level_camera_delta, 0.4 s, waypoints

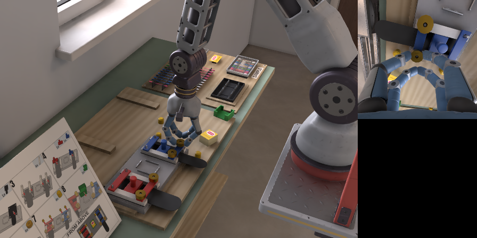R 60 831 1136, 0 100 0, -99 0 16, 18, tips 19 -17 145, 18 17 146, -18 5 145, -18 -4 145. Camera 899, 4 56 83, 100 -6 0

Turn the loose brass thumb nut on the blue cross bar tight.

R504502500500523500486t500527486i500458474m500464472r500537472
